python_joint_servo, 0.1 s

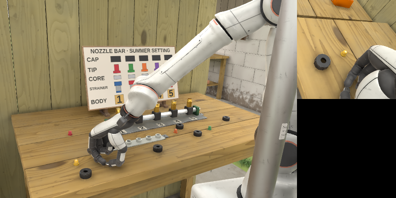R joints -57 3 131 -26 16 25, 328 423 1, -4 -5 -100, 67 74 -7, 2, tips 25 48 155, 26 81 157, 9 62 98, -14 57 88, -30 57 79. Torso joints 426. Base. Camera -432 534 467, 91 -29 -29, -29 -96 5
arm.servo_j([-1.001, 0.056, 2.280, -0.449, 0.286, 0.429])
arm.gripper.move(0.002)
arm.move_thumb(0.025, 0.048, 0.155)
arm.move_index(0.026, 0.081, 0.157)
arm.move_middle(0.009, 0.062, 0.098)
arm.move_ring(-0.014, 0.057, 0.088)
arm.move_little(-0.030, 0.057, 0.079)
torso.move(0.426)
base.move(0.000, 0.000, 0.000)

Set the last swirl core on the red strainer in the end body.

arm.servo_j([-0.997, 0.030, 2.273, -0.416, 0.323, 0.375])
arm.gripper.move(0.000)
arm.move_thumb(0.025, 0.053, 0.153)
arm.move_index(0.027, 0.075, 0.155)
arm.move_middle(0.009, 0.062, 0.094)
arm.move_ring(-0.014, 0.058, 0.084)
arm.move_little(-0.029, 0.058, 0.076)
